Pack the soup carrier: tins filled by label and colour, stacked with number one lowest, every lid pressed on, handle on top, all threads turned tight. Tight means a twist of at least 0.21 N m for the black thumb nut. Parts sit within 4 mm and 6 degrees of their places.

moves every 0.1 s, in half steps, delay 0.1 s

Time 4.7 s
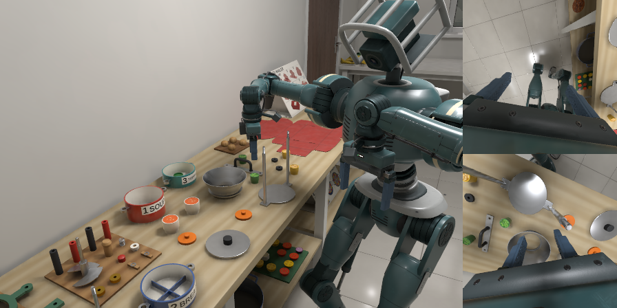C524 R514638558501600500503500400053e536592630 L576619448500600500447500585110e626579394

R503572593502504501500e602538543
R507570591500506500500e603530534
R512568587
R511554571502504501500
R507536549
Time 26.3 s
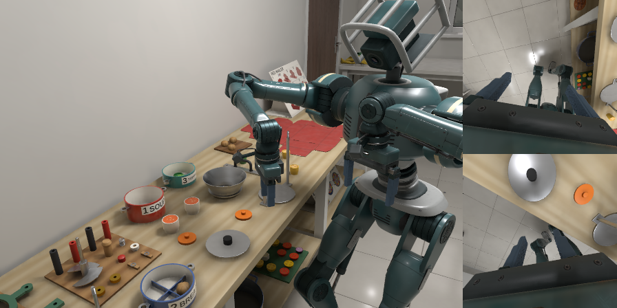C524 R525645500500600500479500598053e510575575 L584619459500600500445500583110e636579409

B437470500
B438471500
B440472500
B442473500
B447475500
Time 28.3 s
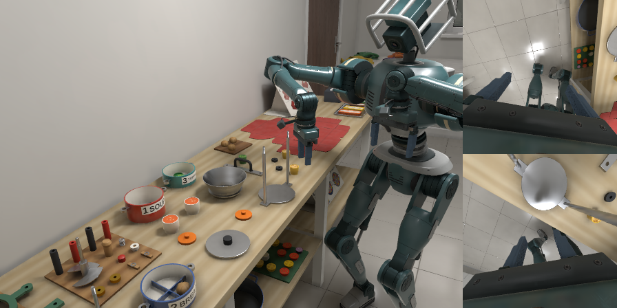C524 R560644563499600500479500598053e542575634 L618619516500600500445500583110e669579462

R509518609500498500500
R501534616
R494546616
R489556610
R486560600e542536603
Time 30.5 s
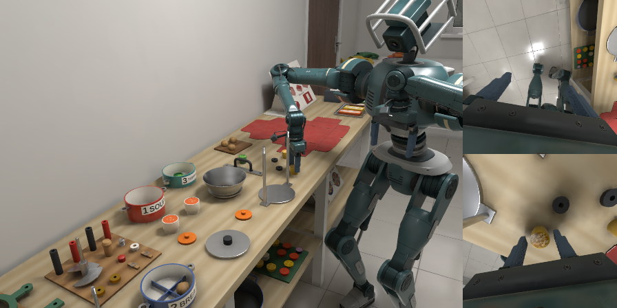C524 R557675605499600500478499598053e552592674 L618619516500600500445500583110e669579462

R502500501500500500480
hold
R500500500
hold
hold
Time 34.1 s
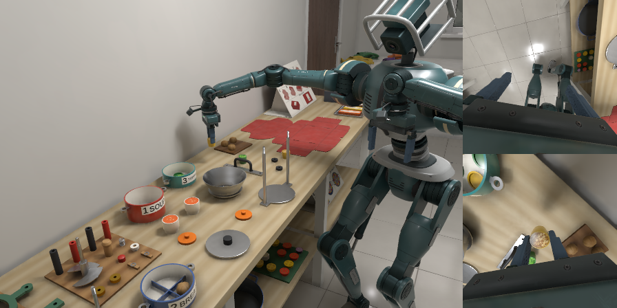C524 R469654639500600499470501595036e543589659 L612619505500600500445500583110e664579454

B555528500
B555527501
B553526501
B547523500
B538518500
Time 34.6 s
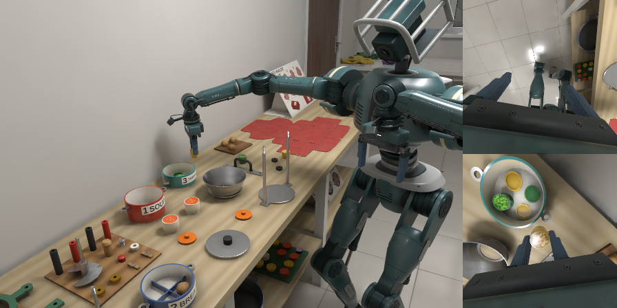C524 R451655608500600499470501595036e524589626 L594619474500600500445500583110e645579421

B527513500
B514507500
hold
hold
hold
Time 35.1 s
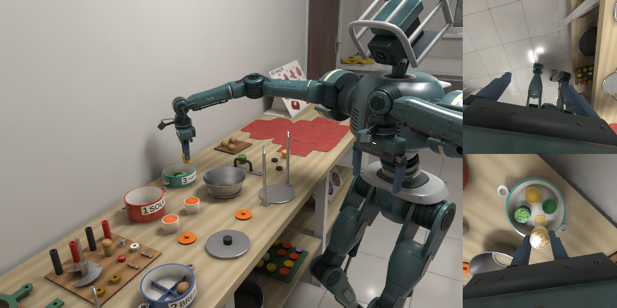C524 R447654601500600499470501595036e520589618 L590619467500600500445500583110e641579414

hold
hold
hold
hold
R500520497
R498540496
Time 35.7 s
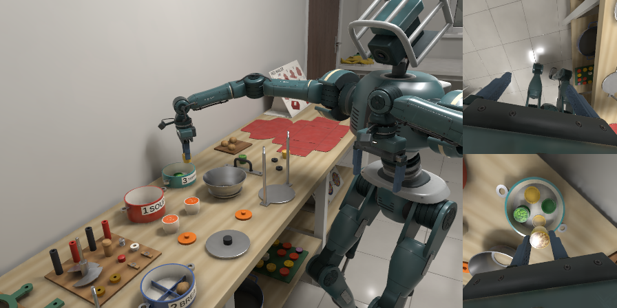C524 R447654602500600499470501595036e520589619 L590619467500600500445500583110e641579414

R496558495
R498564496
R500552500
R500536500
R500526500
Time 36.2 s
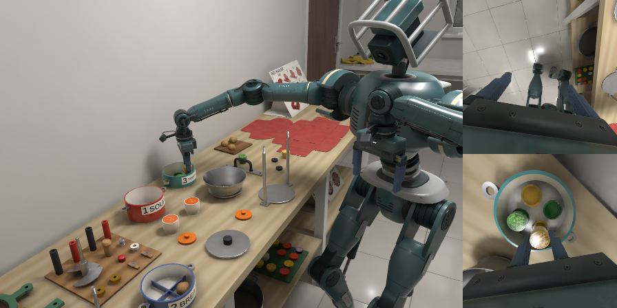C524 R447668601500600499470501596036e518595615 L590619467500600500445500583110e641579414

R500522500
R500512500
R500504500
hold
hold
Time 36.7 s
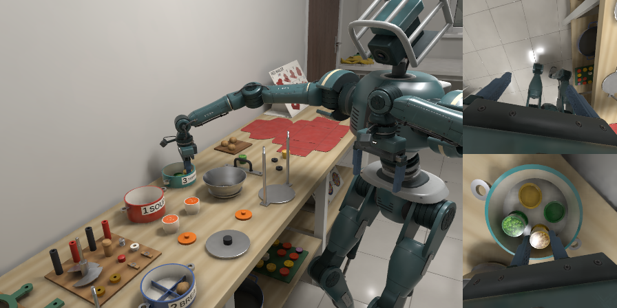C524 R446673601500600499470501596036e518597614 L590619467500600500445500583110e641579414

R500500500500500500508
hold
hold
hold
R500496500
R500474500
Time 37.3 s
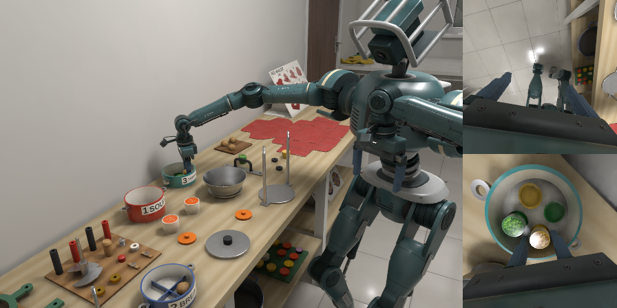C524 R446673601500600499470501596044e518597614 L590619467500600500445500583110e641579414

R502448504500498500500
R510432524500492500500
R523432548500484500506
R535458579500474500500
R543490599498466499500
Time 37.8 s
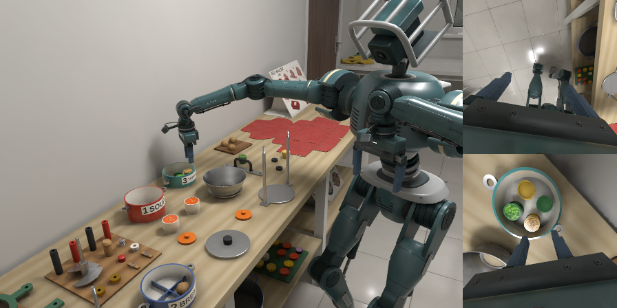C524 R451658610499600499459500591050e524591626 L590619467500600500445500583110e641579414

R546506611500462497500
R546508611500462500500
R548506609500464500500
R548506609500464500500
R548506609500462500500
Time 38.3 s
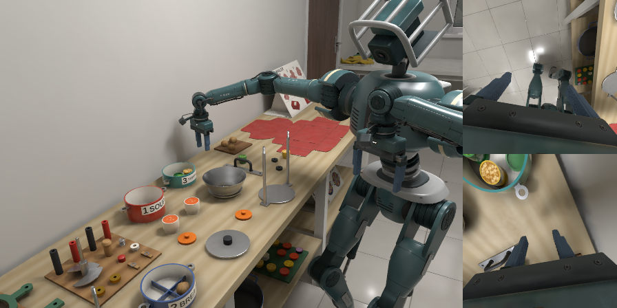C524 R462660637499600499433501575050e535592640 L590619467500600500445500583110e641579414

R548506609500462500500
R548506609501462498500
R548508609501462498500
R546506608500462500500
R545506606500464500500e520508509
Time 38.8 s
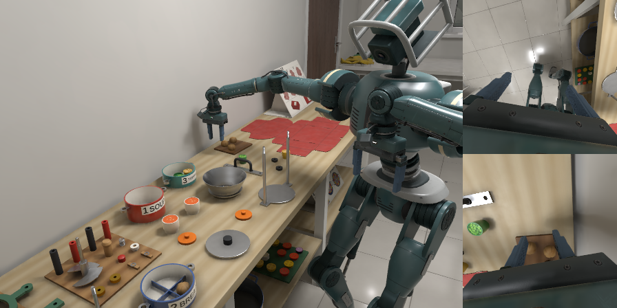C524 R476662670499600499410500544050e548594650 L590619467500600500445500583110e641579414

R536504584500472500500
R524502559500480500500
R512500531503488500500
R505502511
hold
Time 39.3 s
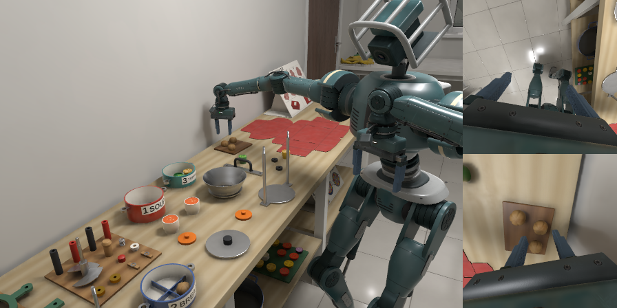C524 R482663683499600499404500529050e549595651 L590619467500600500445500583110e641579414

hold
R498520499
R497538500
R497542500
R499538502
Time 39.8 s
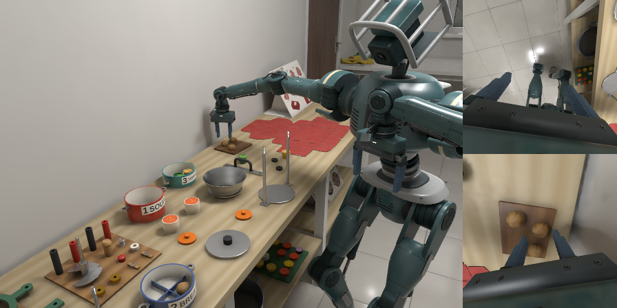C524 R482669683499600499404500529050e546595649 L590619467500600500445500583110e641579414

R502532501497500500500
R502526504
R500516503500500500500
hold
hold
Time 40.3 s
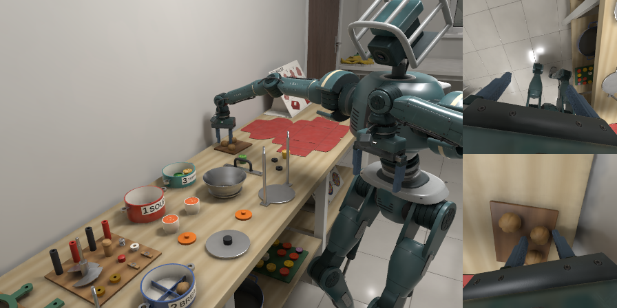C524 R482675684499600499404500529050e543596646 L590619467500600500445500583110e641579414

R500500500500500500480
hold
hold
hold
hold
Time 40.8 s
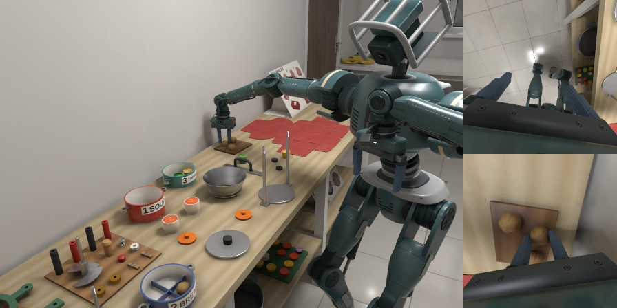C524 R482675684499600499404500529035e543596646 L590619467500600500445500583110e641579414

hold
hold
hold
R500472497
R500448490
R503446461500498500500e555486536
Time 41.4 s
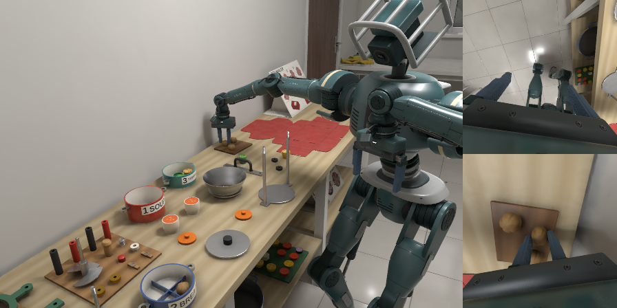C524 R482673684500600499404500529031e544596647 L590619467500600500445500583110e641579414

R505456427500494500500
R505466403500492500500
R506476387500490500500
R508484378500490500500
R510488375498490499500
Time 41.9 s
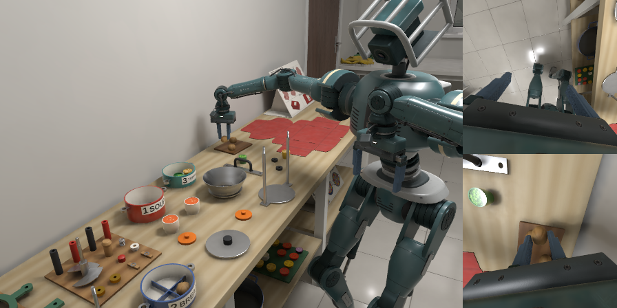C524 R483661661499600499403499523031e558593656 L590619467500600500445500583110e641579414

R510488372498490499500
R508488374498490499500e490502493
R508488374498490499500e479506488
R508488374498490499500e470504486
R508488374498490499500
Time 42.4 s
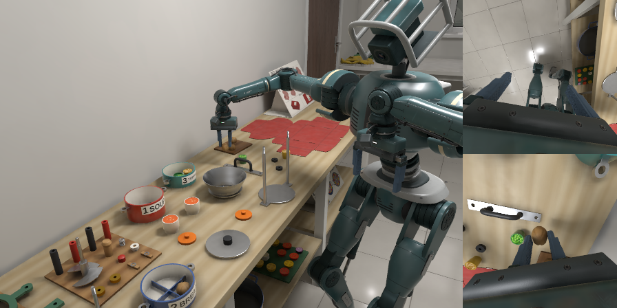C524 R486658631500600500401500515031e557593655 L590619467500600500445500583110e641579414

R508488374498490499500
R508488374498490499500
R509488376500490500500
R509488376500490500500
R508488378500492500500
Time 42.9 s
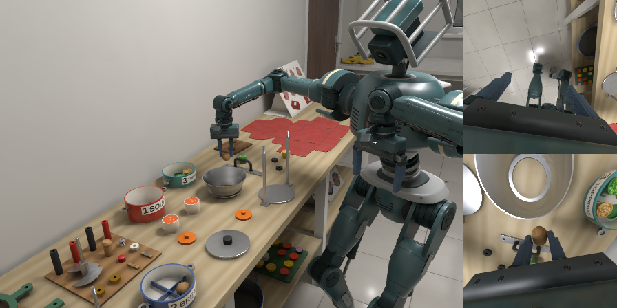C524 R488654597500600500400500506031e544593647 L590619467500600500445500583110e641579414

R507490375498492499500
R508492374498492499500e435492429 Le500500500
R508490374500492500500
R507490375499492502500
R508492378498492499500
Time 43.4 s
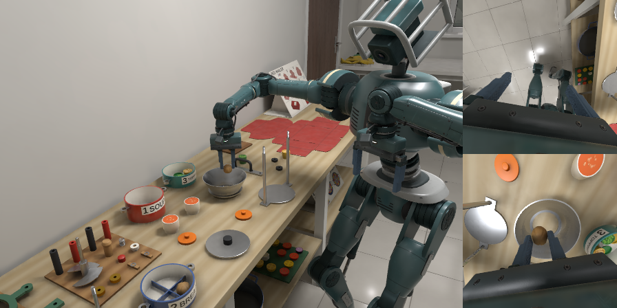C524 R490651563500600500400500498031e526592629 L590619467500600500445500583110e641579414

R509492376500492500500
R508492378500492500500
R506492377499492502500e469492392
R507492375499492502500e476492388
R507492375499492502500e486492385
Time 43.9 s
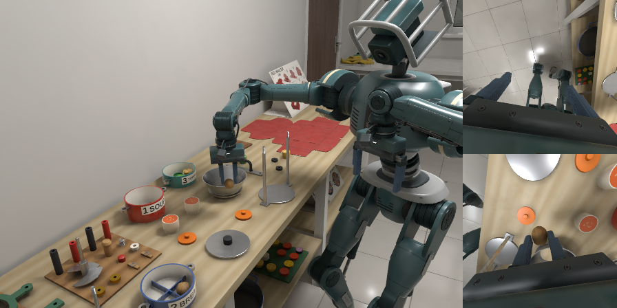C524 R492649530500600500400500491031e514591602 L590619467500600500445500583110e641579414

R509492376500492500500
R507490375500492500500
R506492394499492502500
R505496420497494500500
R502496452
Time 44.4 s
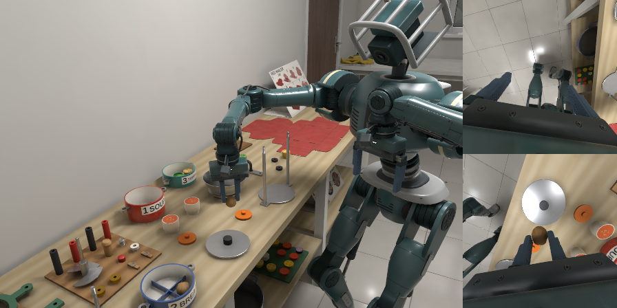C524 R494647497500600501401500483031e513590570 L590619467500600500445500583110e641579414

hold
R500500497
hold
hold
B503501500
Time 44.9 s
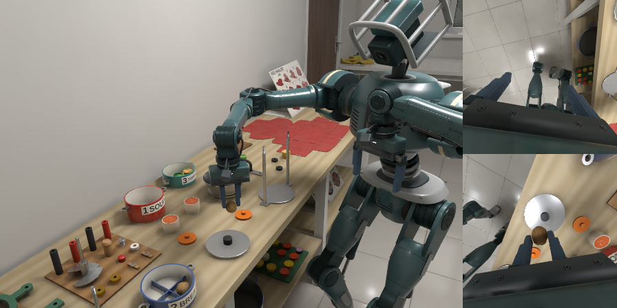C524 R494646491500600499402500482031e515590564 L590619467500600500445500583110e641579414

B510505500
B521510500
B533515500
B543520500
B549523500
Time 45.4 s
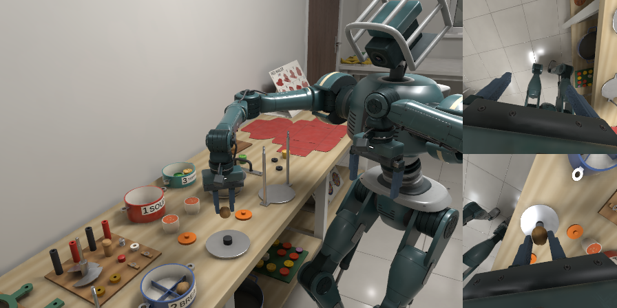C524 R488646481500600499402500482031e510590556 L584619457500600500445500583110e636579406

B554526500
B558527500
B560528500
B559527500
B556526500
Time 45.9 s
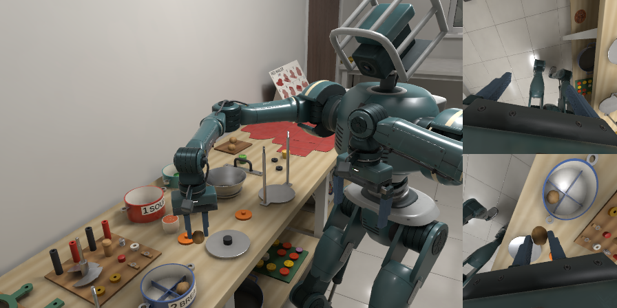C524 R471646452500600499402500482031e493590528 L567619428500600500445500583110e619579378

B550524500
B543521500
B535516500
B525511500
B515507500
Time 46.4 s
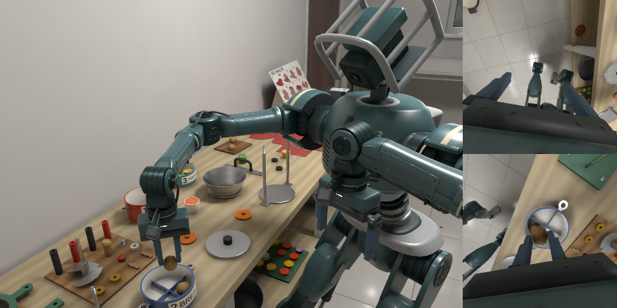C524 R457646429500600500402500482031e479590504 L553619406500600500445500583110e605579354

hold
hold
hold
hold
hold
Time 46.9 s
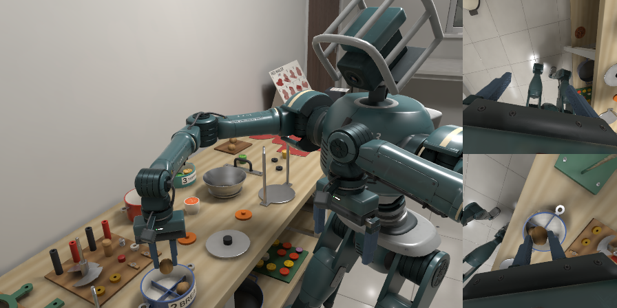C524 R456646428500600499402500482031e476590500 L552619404500600500445500583110e603579350

hold
hold
R497528500
R494558501
R494586501
R493594500
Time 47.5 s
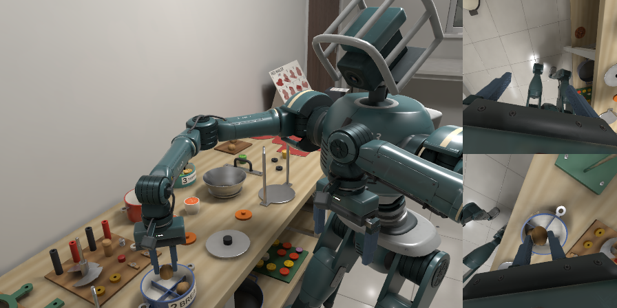C524 R456652428500600500402500482031e476593500 L552619404500600500445500583110e603579350

R497582500
R498558499
R501540498
R500530500
R500516500
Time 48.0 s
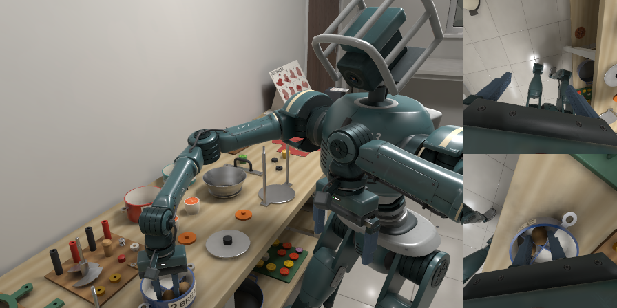C524 R455671427500600499402500482031e478602498 L552619404500600500445500583110e603579350

R500504500
R500500500
hold
R500500500500500500509
hold
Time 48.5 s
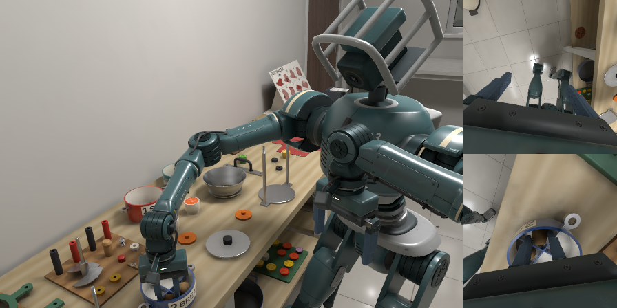C524 R455673427500600499402500482035e478603498 L552619404500600500445500583110e603579350

hold
hold
R500496500
R500476500
R500452503
R497430518500502500500
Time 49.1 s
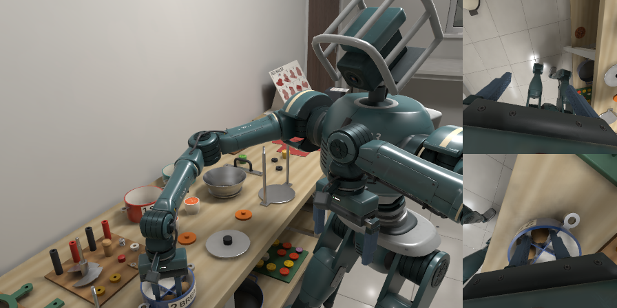C524 R455670427500600499402500482040e477601499 L552619404500600500445500583110e603579350

R492422539500506500530
R488448572500512500500
R486484600501518498500
R482504612501520498500
R482504612500518500500
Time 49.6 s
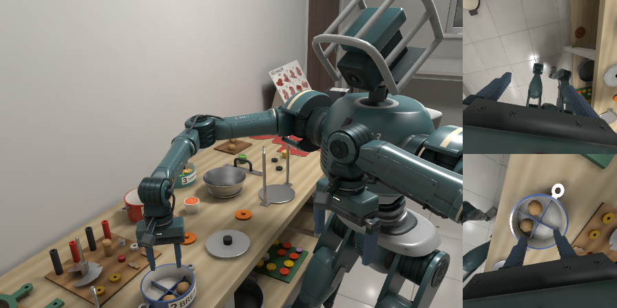C524 R452658445500600499400500492062e474595520 L552619404500600500445500583110e603579350

R484504613500518500500
R484504613501518498500
R482504612501518498500
R482504612501518498500e526490592
R482504612500518500500
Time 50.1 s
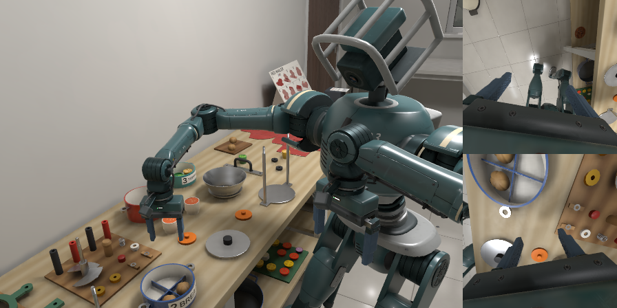C524 R447659475500600499400500509070e478594547 L552619404500600500445500583110e603579350

R483502611500518500500
R483502611500518500500
R482502605503518500500
R486504586503514500500
R491502557500510500500
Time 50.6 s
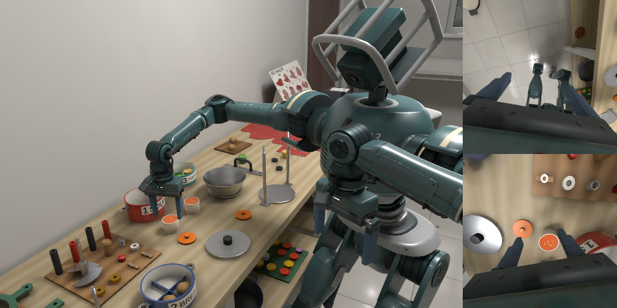C524 R443660505500600499403500526070e488594566 L552619404500600500445500583110e603579350

R494502530
hold
R500500500
hold
R500502500
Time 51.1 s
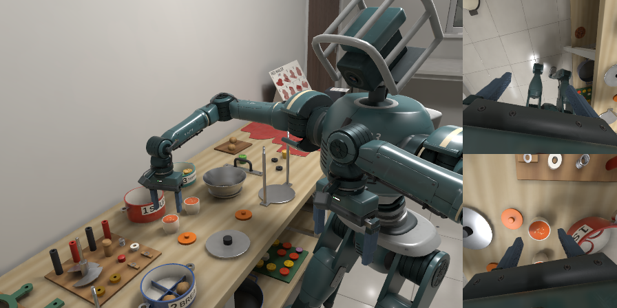C524 R442660510500600499404500529070e490594568 L552619404500600500445500583110e603579350

R500520500
R503538500
R503542500
R502538501
R500532500502500501500
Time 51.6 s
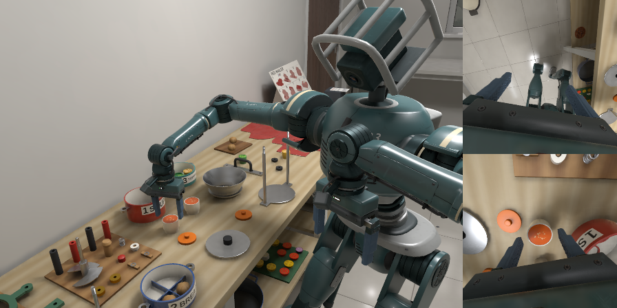C524 R442667510500600499404500529070e489596568 L552619404500600500445500583110e603579350

R500528500
R500516500
hold
hold
R500500500500500500481
hold
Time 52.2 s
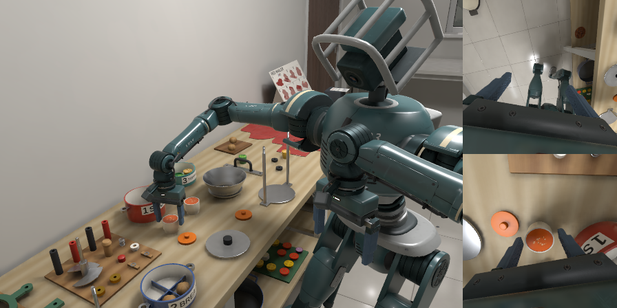C524 R442672510499600500404500529070e489597567 L552619404500600500445500583110e603579350

hold
hold
hold
hold
R500478500
R500452500
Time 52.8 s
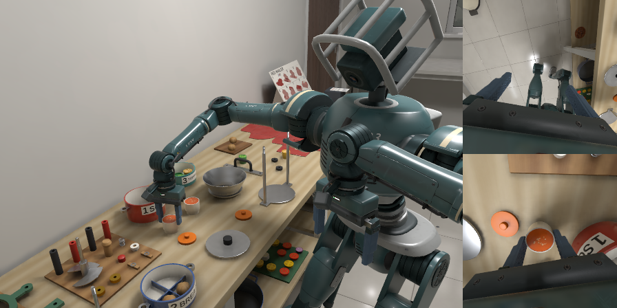C524 R442672510500600500404500529053e489597567 L552619404500600500445500583110e603579350

R495422504
R485406511500502500500
R463412528500516500500
R443434543500530500500e496482495 Le500500500
R425460555500536500500e490484486
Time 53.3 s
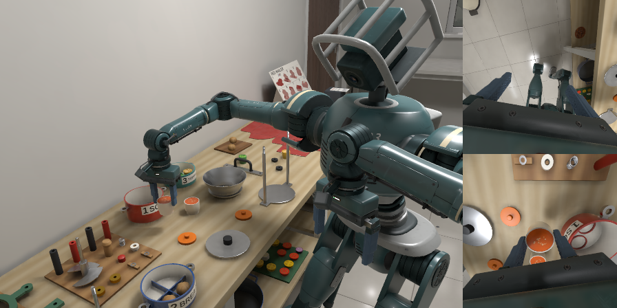C524 R439653513499600500406500533053e490593569 L552619404500600500445500583110e603579350

R414480559500534500500
R414498559500532500500
R415508555500528500500
R433512543500520500500
R453510528502514501500
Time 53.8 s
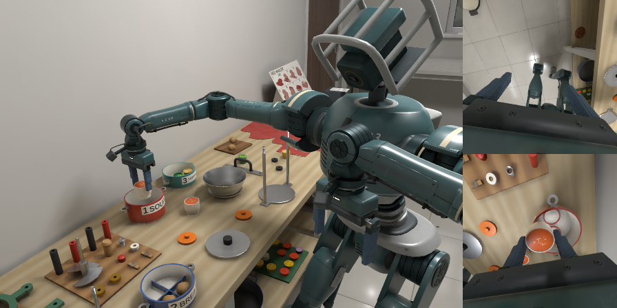C524 R417648528500600499420501560053e485592561 L552619404500600500445500583110e603579350

R475506514
hold
hold
hold
R497522500
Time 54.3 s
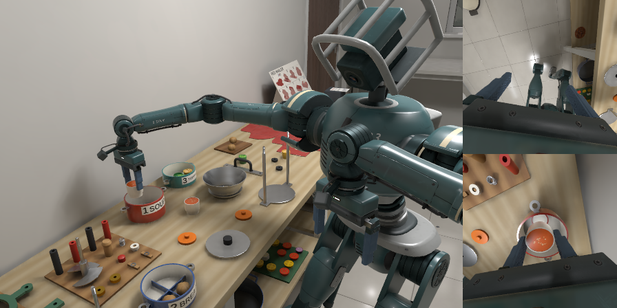C524 R411649532500600499424501565053e482592556 L552619404500600500445500583110e603579350

R497544500
R498566499
R498572499
R500560500
R500540500
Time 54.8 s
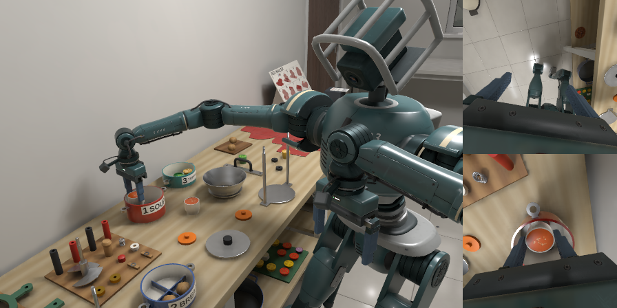C524 R410662532500600499424501565053e482597554 L552619404500600500445500583110e603579350

R500526500
R500522500
R500514500
R500504500
hold
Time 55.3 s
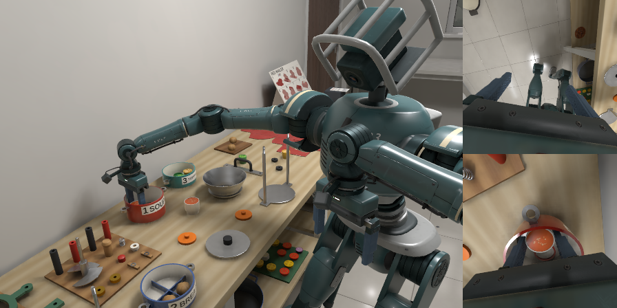C524 R410670532500600499424501565054e481600553 L552619404500600500445500583110e603579350

hold
R500500500500500500508
hold
hold
hold
R500486500
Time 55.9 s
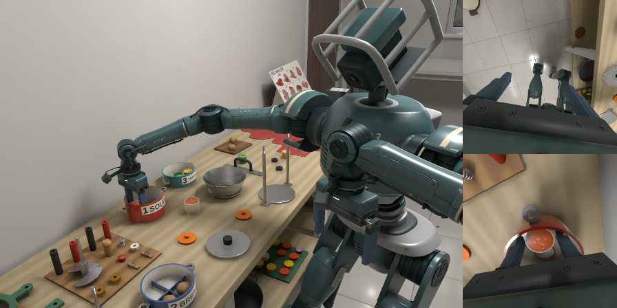C524 R410670532500600499424500565061e481600553 L552619404500600500445500583110e603579350

R500462500
R509436501
R525418503500502500500
R553430508500504500508
R585468511500506500500
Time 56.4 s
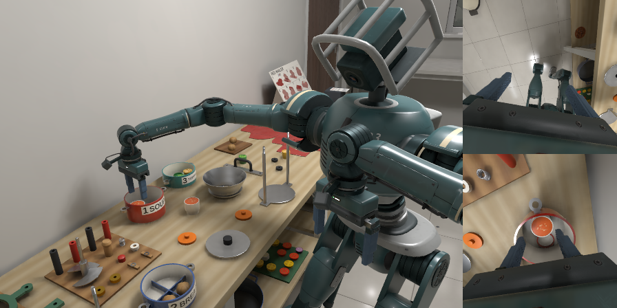C524 R414655532499600499425500566062e483595558 L552619404500600500445500583110e603579350

R607500515500508500500
R616510516500508500500
R619512515500508497500
R617516514500510497500
R604520512500508497500
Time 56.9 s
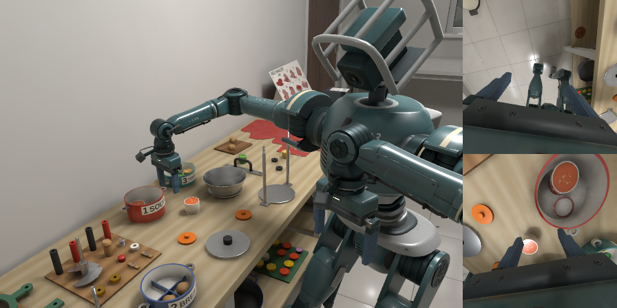C524 R442655537499600500429499571069e501593580 L552619404500600500445500583110e603579350

R576526510500506497500
R545522505
R520514502
hold
hold
